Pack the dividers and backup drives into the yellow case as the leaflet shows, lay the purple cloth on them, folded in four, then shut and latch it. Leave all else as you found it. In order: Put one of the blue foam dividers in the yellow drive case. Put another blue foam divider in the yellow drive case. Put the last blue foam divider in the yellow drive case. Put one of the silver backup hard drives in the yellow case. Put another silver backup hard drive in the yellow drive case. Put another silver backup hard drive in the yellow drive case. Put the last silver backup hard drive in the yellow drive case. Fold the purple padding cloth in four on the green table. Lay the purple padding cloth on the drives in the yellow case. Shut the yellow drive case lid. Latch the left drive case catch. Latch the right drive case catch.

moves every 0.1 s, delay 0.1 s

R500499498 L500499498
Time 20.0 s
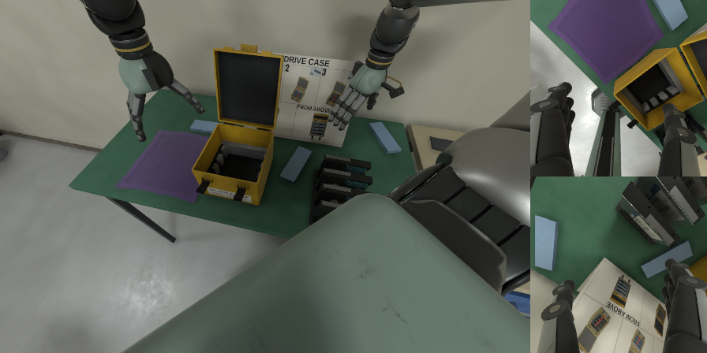C556 R570597374500600499416500446126t500425645i523574647m500574647r477574647e605503312 L443576343500600500585500553126t500576645i523426647m500426647r477426647e427495267 E468556

R500497498 L500497498
R500491499e499493502 L500492498e502494502
R500483499e499484503 L500484498e501486502
R499477498e498478502 L499478498e502480502
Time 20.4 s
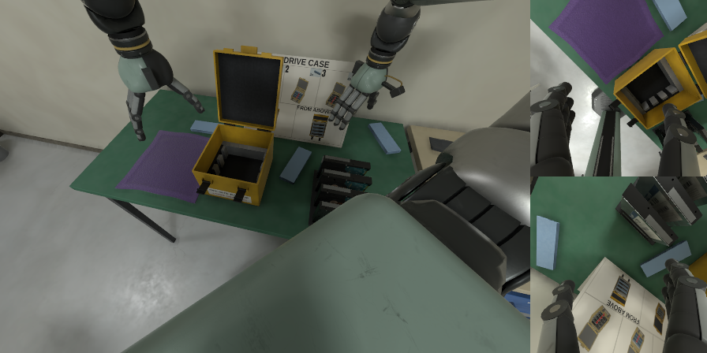C556 R570597374500600499416500446126t500425645i523574647m500574647r477574647e605503311 L443576343500600500585500553126t500576645i523426647m500426647r477426647e427495267 E468556

R499473497e498477501 L499473498e505478501
R500473498e498477501 L500474498e505479501
R500476499e498478502 L500476498e503480502
R500479499e498480503 L500480498e502481502
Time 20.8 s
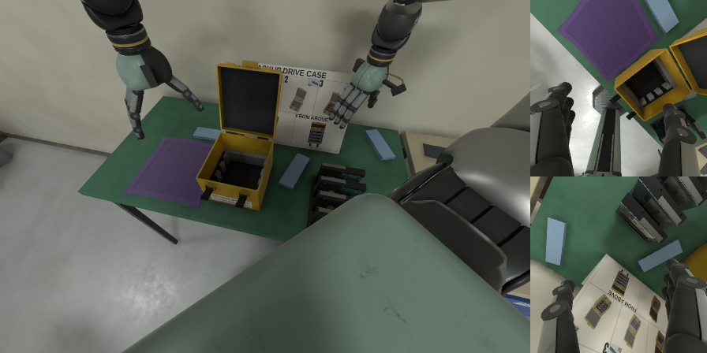C556 R570595374500600499416500446126t500425645i523574647m500574647r477574647e605502311 L443575343500600500585500553126t500576645i523426647m500426647r477426647e428495267 E468556

R500478499e499479502 L500479499e502481502
R500479498e499480502 L499479498e502482502
R500478498e499480502 L499478498e502481502
R500479498e499480502 L500479498e502481502
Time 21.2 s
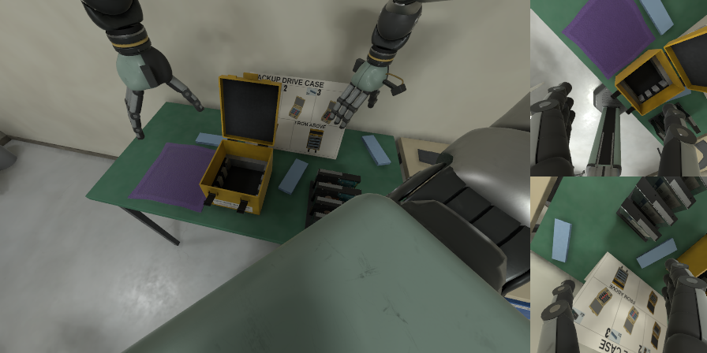C556 R570595374500600499416500446126t500425645i523574647m500574647r477574647e605503311 L443575343500600500585500553126t500576645i523426647m500426647r477426647e428496267 E468556

R499483498e499481503 L500483498e501483503
R499489498e499487504 L500489498e499488503
hold
hold
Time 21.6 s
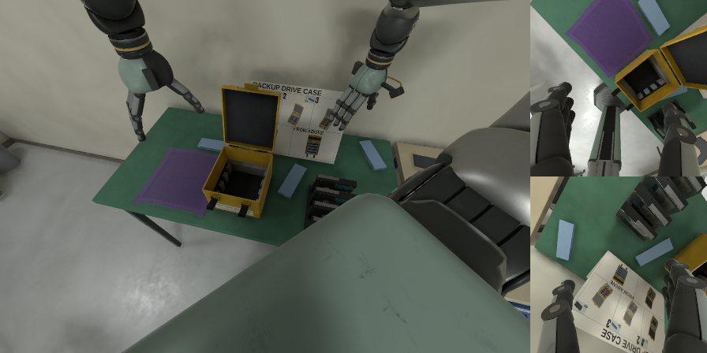C556 R570597374500600499416500446126t500425645i523574647m500574647r477574647e605503312 L443577343500600500585500553126t500576645i523426647m500426647r477426647e427496267 E468556

hold
hold
hold
R500498498 E505500
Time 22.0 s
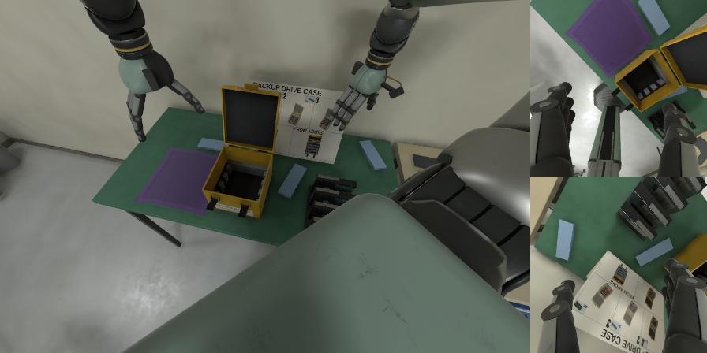C556 R570597374500600499416499446126t500425645i523574647m500574647r477574647e605503312 L443576343500600500585500553126t500576645i523426647m500426647r477426647e427495267 E468556

E522499
E542498
E552497
E540498
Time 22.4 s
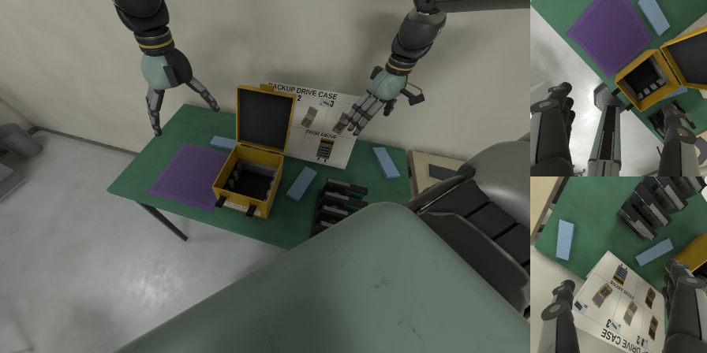C556 R589597363500600499409499458126t500425645i523574647m500574647r477574647e615503296 L459576350500600500591500541126t500576645i523426647m500426647r477426647e433496277 E476555

hold
hold
hold
hold
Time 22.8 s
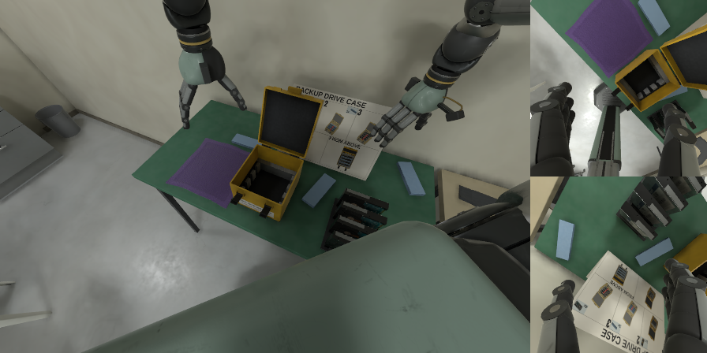C556 R599597356500600499406500465126t500425645i523574647m500574647r477574647e620503287 L469576353500600500594500534126t500576645i523426647m500426647r477426647e436496282 E480555

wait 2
R497498499502498500500t500501500i500499500m500499500r500499500 L496503496500498500500t500498500i500502500m500502500r500502500
R493498499505495501500t500505500i500495500m500495500r500495500 L492508494500495500500t500495500i500505500m500505500r500505500
R488498499508491502500t500508500i500492500m500492500r500492500 L487512493500492500500t500492500i500508500m500508500r500508500
R484497500511488503500t500510500i500490500m500490500r500490500 L484514491501490500500t500490500i500509500m500509500r500509500
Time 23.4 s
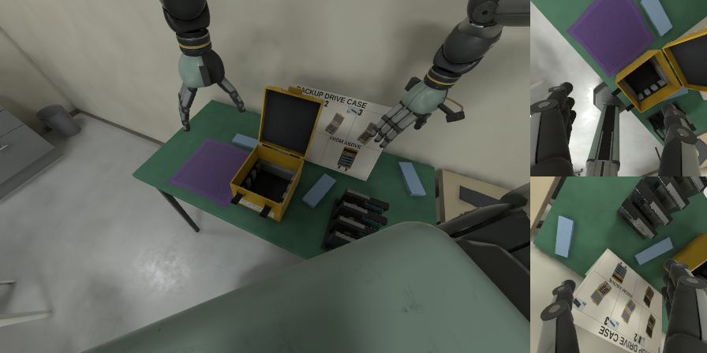C556 R597597356499600504408500460124t500428645i523570647m500570647r477570647e623505284 L466579351500600499592500539125t500572645i523430647m500430647r477430647e432497282 E480555

R480497500514485503500t500510500i500490500m500490500r500490500 L481518489501488500500t500490500i500510500m500510500r500510500
R478497501515483503500t500508499i500490499m500490499r500490499 L479522488500486500500t500491500i500510500m500510500r500510500
R477498501516482504500t500507499i500490499m500490499r500490499 L475526486500484500500t500493500i500511500m500511500r500511500
R477498502516483504500t500506500i500489500m500489500r500489500 L473528486500482500500t500494500i500510500m500510500r500510500
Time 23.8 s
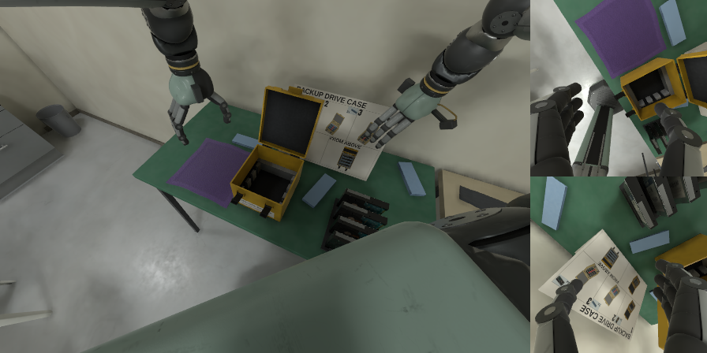C556 R587596358488596525422507438098t500440645i523555646m500555646r477555646e629510274 L457590347500600500581500559099t500560646i523444647m500444647r477444647e419501282 E480555

R477497502516482504500t500507500i500489500m500489500r500489500 L472530485500481500500t500494500i500504500m500504500r500504500
R477497502516482504500t500507500i500489500m500489500r500489500 L472530485500481500500t500493500i500504500m500504500r500504500
R478498501516482504500t500509500i500489500m500489500r500489500 L471530484500481500500t500501500i500501500m500501500r500501500
R478498501516483504500t500509500i500488500m500488500r500488500 L472530484500481500500t500492501i500508500m500508500r500508500
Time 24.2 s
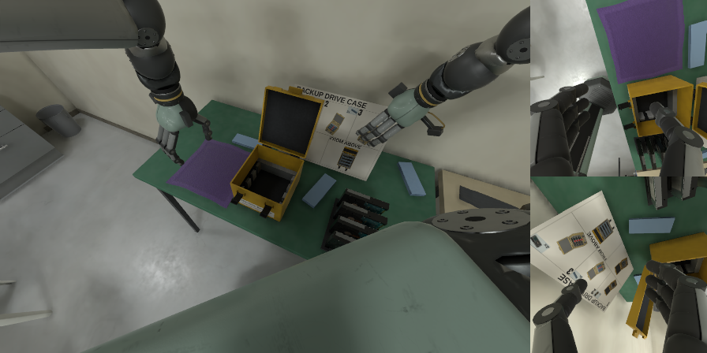C556 R578595359475588541438518424081t500446645i523544646m500544646r477544646e633515266 L446601342500600500564500577088t500555646i523449647m500449647r477449647e405509280 E480555

R478498502516482504500t500510500i500488500m500488500r500488500 L471531484500481500500t500500499i500501500m500501500r500501500
R478499502516482504500t500510500i500488500m500488500r500488500 L472530485500481500500t500497499
R478499502516482504500t500510500i500495500m500495500r500495500 L472529485500481500500t500495499i500501500m500501500r500501500
R478499502516482504500t500510500i500495500m500495500r500495500 L472530485500481500500t500498500i500499500m500499500r500499500e479517492
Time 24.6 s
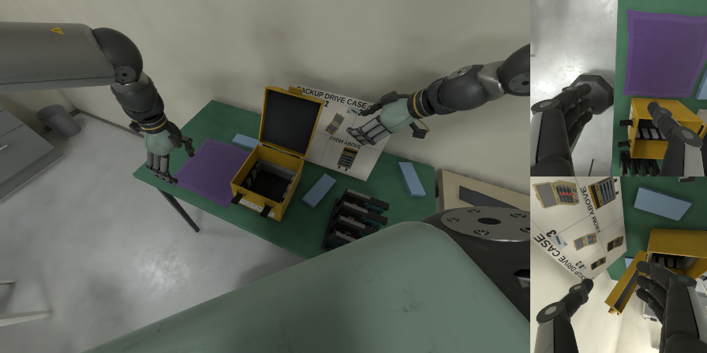C556 R568595361457574551458534416057t500456645i523531647m500531647r477531647e636519261 L434615335500600500538500592083t500553645i523452647m500452647r477452647e393518277 E480555

R478499503516482504500t500510500 L472529485500482500500t500499500
R478498503516482503500t500511500 L471530485500481501500
R476495503513482496500t500504499i500497500m500497500r500497500 L472530485501481501500
R473491503510482488500t500512497i500493499m500493499r500493499 L472530485501481500500
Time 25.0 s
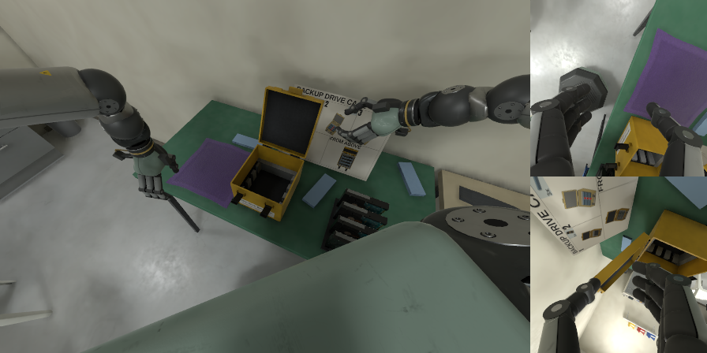C556 R558594363440560553479552417043t500467645i523527647m500527647r477527647e637524263 L422629329500600500510500599081t500551645i523452647m500452647r477452647e383526272 E480555

R470488501508482483500t500503500i500499500m500499500r500499500 L472529485500482500500
R468487498507482480500t500505500i500499500m500499500r500499500 L472529485500482500500
R471489494505485483500t500499501i500503501m500503501r500503501 L479522489501486500500
R474490492503488486500i500503500m500503500r500503500 L485516491500490500500
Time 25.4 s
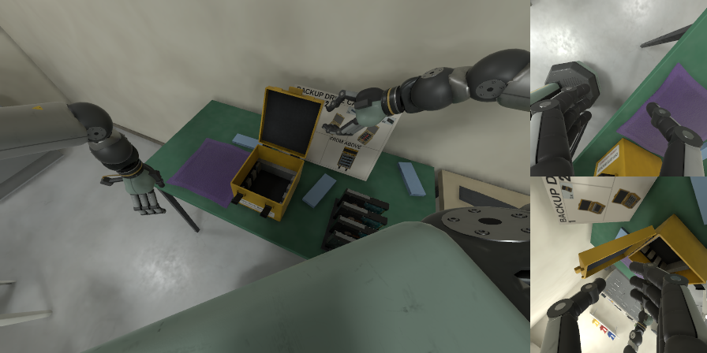C556 R545590363443569544517563424034t500472645i523524646m500524646r477524646e637530276 L411642323500600500483500598081t500551645i523451647m500451647r477451647e377534267 E480555

R477491491503489488500m500502500r500502500 L488512492500492500500
R481493491502490490500i500501500 L490510494500493500500
R485495492501492492500 L493506496500495500500
R486496492501493493500 L495505496500497500500
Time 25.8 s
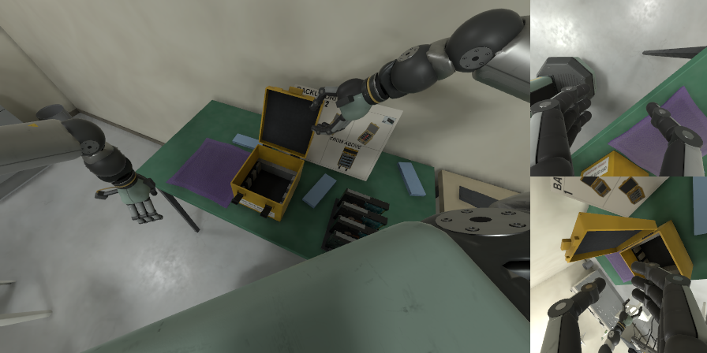C556 R536587360448576538539561431037t500472645i523527647m500527647r477527647e632552295 L406647321500600500471500596081t500551645i523451647m500451647r477451647e374538265 E480555

R485496491501493493500e476527537 L495505496500497500500
R484495491501493493500e482500527 L495505496501497500500
R484494491502492493500e485488523 L495504496501497500500
R483495490501492493500e487482519 L495503496500497500500e501501501
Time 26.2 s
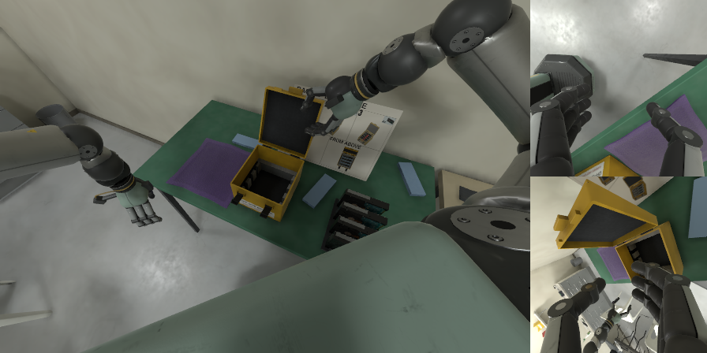C556 R530586356452581535552558437037t500472645i523527647m500527647r477527647e624556307 L404650320500600500467500594081t500551645i523451647m500451647r477451647e373539263 E480555

R483495489501492493500e487479518 L496503497
R483494489501491494500e486478516 L497502499500498500500e501499501
R483495489501491494500e486479516 L497503498500498500500e500503500
R483495489501492493500e484478517 L497502497500498500500
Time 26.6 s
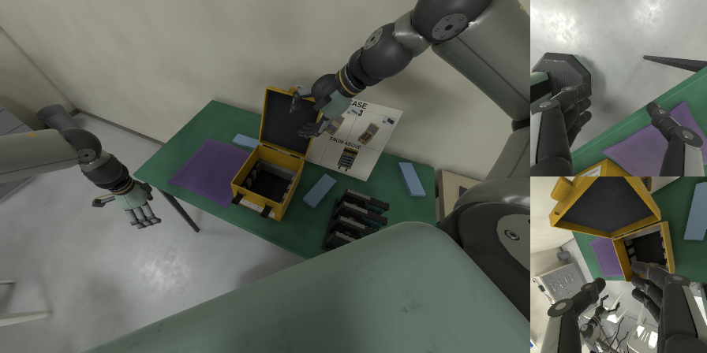C556 R522584351457585529567552447037t500472645i523527647m500527647r477527647e618546314 L402651319500600500463500593081t500551645i523451647m500451647r477451647e373539263 E480555

R475494482501487491500e475470521
R464494473501481488500e463460526
R457495465501477485500e451452528
R457497462500476485500e446452523 L499500499
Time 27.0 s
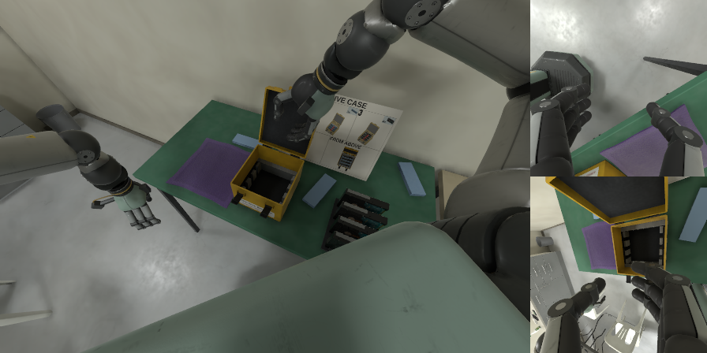C556 R510582343464591522583542464037t500472645i523527647m500527647r477527647e603529324 L402651319500600500462500593081t500551645i523451647m500451647r477451647e372539263 E480555

R458500458499475486500e445450514
R461502456498474488500e446448503
R466505455498475489500e448451496
R471509455497476490500e449460494
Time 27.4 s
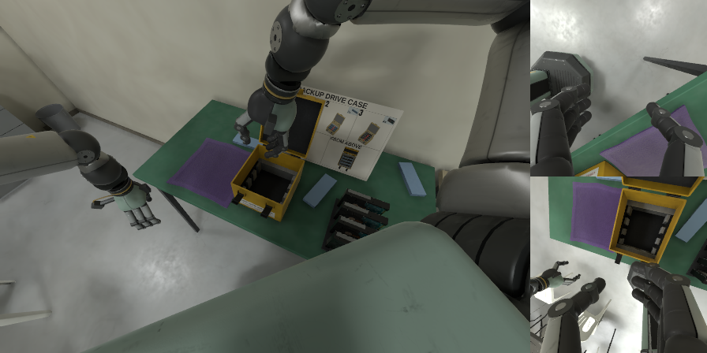C556 R494583325478597509597523499037t500472645i523527647m500527647r477527647e580506326 L402652318500600500462500593081t500551645i523451647m500451647r477451647e373539262 E480555

R476511458496477491500e453476497
R482511465496481494500e462491501
R488509473496486496500
R493506481497491497500
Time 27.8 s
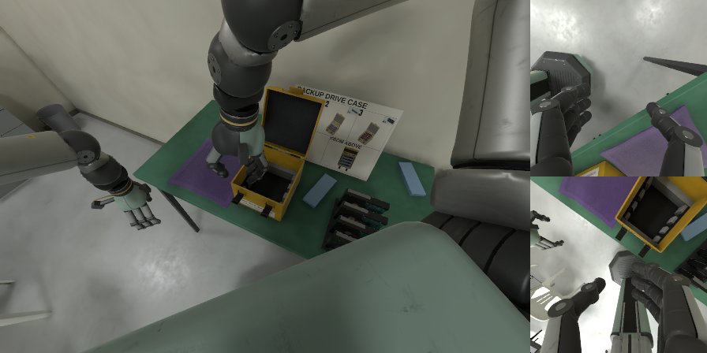C556 R485588308489599499595511528037t500472645i523527647m500527647r477527647e563499326 L402652319500600500462500593081t500551645i523451647m500451647r477451647e373539263 E480555

R497503489499495499500
hold
hold
hold
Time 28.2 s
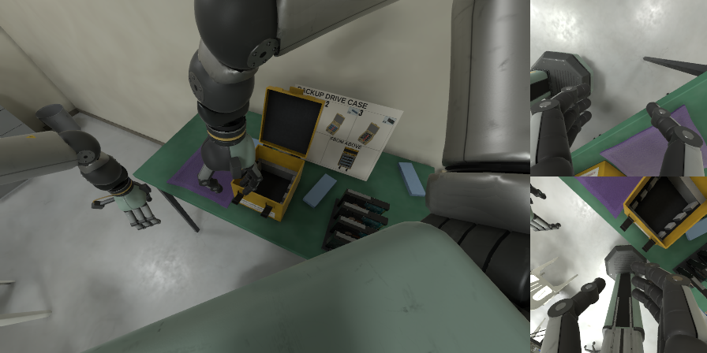C556 R483589304491600497593510534037t500472645i523527647m500527647r477527647e560499326 L402652319500600500462500593081t500551645i523451647m500451647r477451647e373539263 E480555

hold
hold
hold
R502499498 L502498499
hold
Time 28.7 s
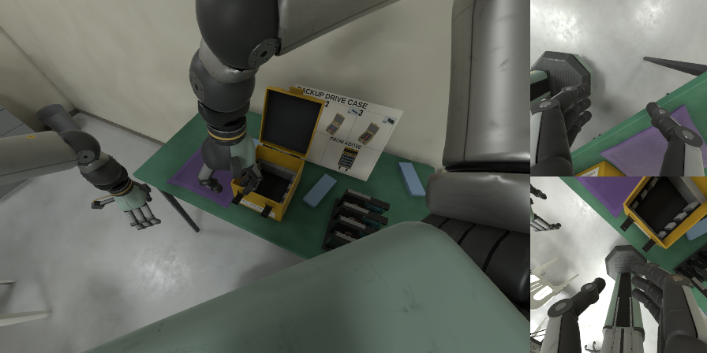C556 R483589304490599497593510534037t500472645i523527647m500527647r477527647e560499326 L402652319500600500462500593081t500551645i523451647m500451647r477451647e373539263 E480555

R501499499
hold
hold
B500500499
B503502493
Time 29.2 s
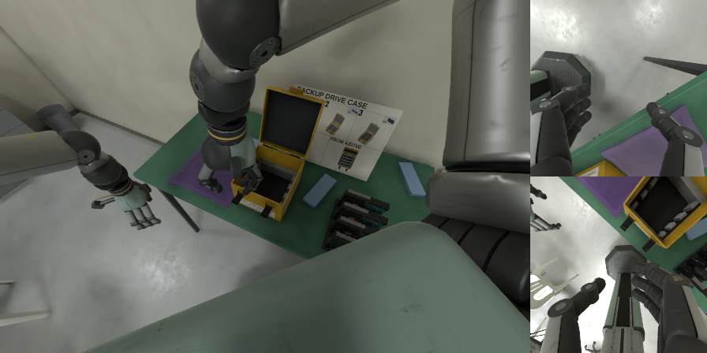C556 R483589304490599497593510534037t500472645i523527647m500527647r477527647e560499326 L402651319500600500462500593081t500551645i523451647m500451647r477451647e373539263 E480555

B509506483
B516510472
B522513462
B526515453
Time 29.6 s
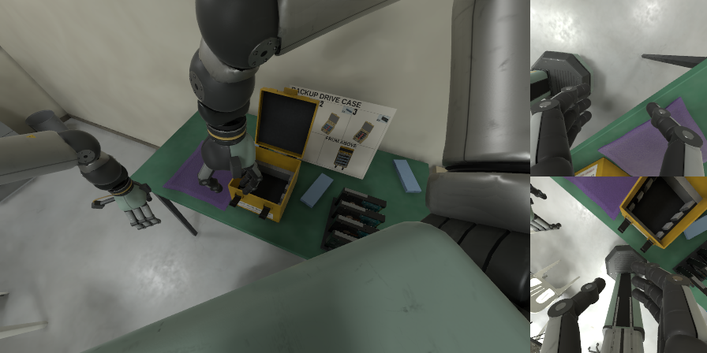C555 R483589305490599497593510534037t500472645i523527647m500527647r477527647e560500327 L402651319500600500462500593081t500551645i523451647m500451647r477451647e372540267 E480555

B531518443
B536520435
B539522429
B541523425
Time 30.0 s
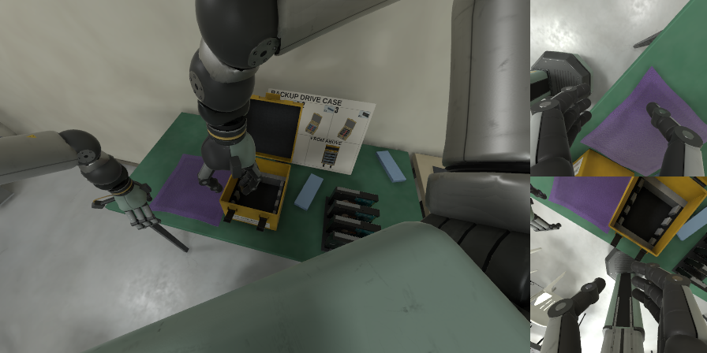C555 R483589305490599497593510534037t500472645i523527647m500527647r477527647e561499326 L402651319500600500462500593081t500551645i523451647m500451647r477451647e372539269 E480555

B543523423
B543523423
B543523422
B542523424
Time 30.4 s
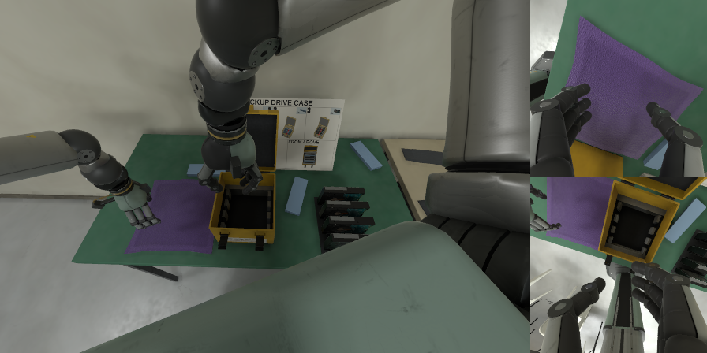C556 R483589304490599497593510534037t500472645i523527647m500527647r477527647e562499326 L402652319501600500462500593081t500551645i523451647m500451647r477451647e373539268 E480555

B540522428
B536520435
B531518443
B527516450
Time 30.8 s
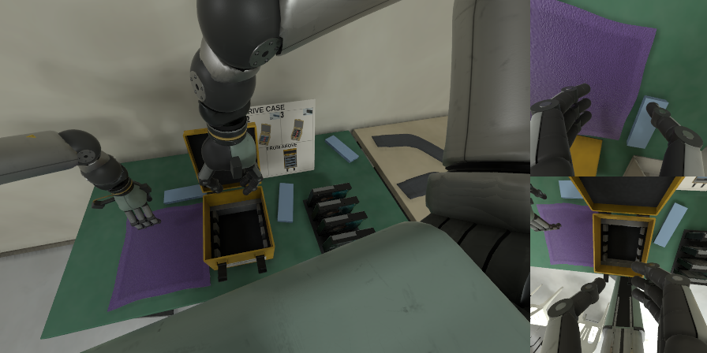C556 R483589304490599497593510534037t500472645i523527647m500527647r477527647e561499325 L402652318501600500462501593081t500551645i523451647m500451647r477451647e374539262 E480555

B522513459
B516509470
B510506481
B504503491
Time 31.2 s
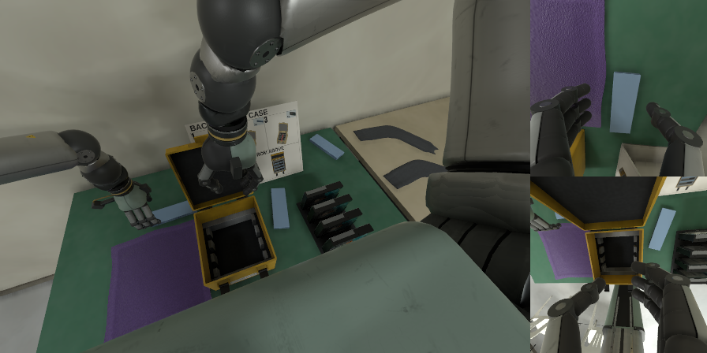C556 R483589304490599497593510534037t500472645i523527647m500527647r477527647e561499325 L402652318500600500462501593081t500551645i523451647m500451647r477451647e374539263 E480555

L501498498
hold
hold
hold
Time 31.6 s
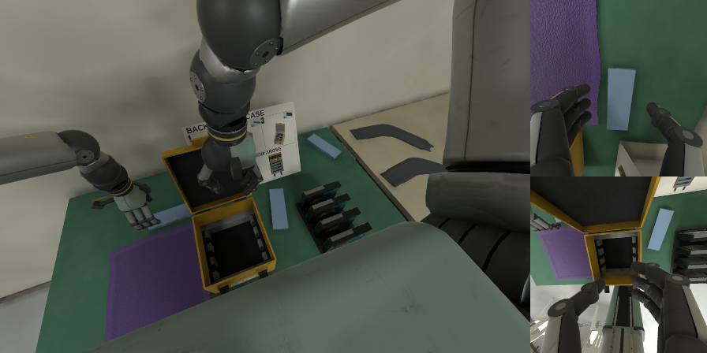C556 R483589304490599497593510534037t500472645i523527647m500527647r477527647e560499326 L402651318500600500462500593081t500551645i523451647m500451647r477451647e373539263 E480555

hold
hold
hold
hold
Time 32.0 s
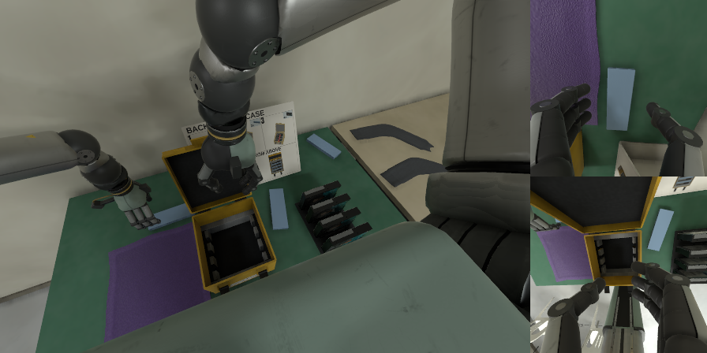C556 R483589304490599497593510534037t500472645i523527647m500527647r477527647e560499326 L402651318500600500462500593081t500551645i523451647m500451647r477451647e373539262 E480555

E507500
E528500
E556500
E574500
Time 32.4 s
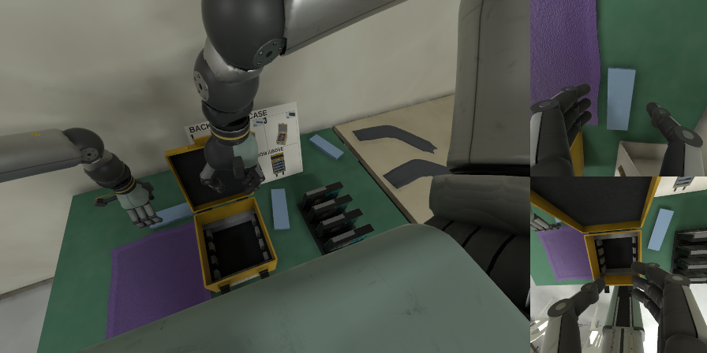C556 R488589305490599498595510528037t500472645i523527647m500527647r477527647e565499322 L408651324500600500468500595081t500551645i523451647m500451647r477451647e375539270 E484555

E571500
E547500
hold
hold
